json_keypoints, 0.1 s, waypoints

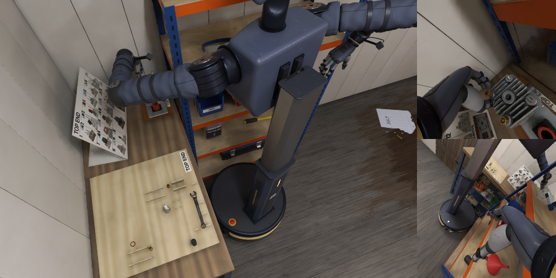R 17 -466 242, 0 0 -100, 13 99 0, 96, tips 15 -12 123, 21 106 124, 4 106 125, -13 107 122, -28 104 102. L 645 269 187, 0 1 -100, -89 46 1, 30, tips 15 -24 125, 24 -69 126, 6 -70 125, -10 -40 64, -22 -40 57. Base. Camera -430 560 1135, 47 -30 -83, -59 -81 -4
{"right": {"points": [17.5, -466.7, 361.9, 9.7, -523.8, 241.7, 25.0, -408.8, 242.1], "thumb": [15.0, -12.0, 123.1], "index": [21.1, 105.7, 124.2], "middle": [4.0, 106.2, 125.3], "ring": [-12.5, 106.7, 121.6], "little": [-28.1, 104.4, 102.2]}, "left": {"points": [645.4, 268.2, 306.9, 622.8, 281.1, 187.2, 667.1, 257.8, 186.7], "thumb": [14.7, -24.2, 124.5], "index": [23.6, -68.8, 125.5], "middle": [6.1, -69.8, 124.9], "ring": [-10.4, -40.2, 63.6], "little": [-21.5, -39.8, 56.9]}, "base": [0.0, 0.0, 0.000]}

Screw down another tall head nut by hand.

{"right": {"points": [17.3, -466.7, 362.1, 9.7, -523.7, 241.8, 24.4, -408.7, 242.3], "thumb": [14.9, -11.9, 123.1], "index": [21.1, 105.6, 124.3], "middle": [3.9, 106.2, 125.3], "ring": [-12.6, 106.7, 121.6]}, "left": {"points": [646.7, 269.4, 307.0, 621.7, 275.5, 187.2, 670.1, 265.7, 186.8], "thumb": [14.6, -24.7, 124.6], "index": [23.5, -69.2, 125.6], "middle": [6.1, -69.6, 124.8], "ring": [-10.4, -40.2, 65.5], "little": [-20.9, -39.5, 58.7]}}
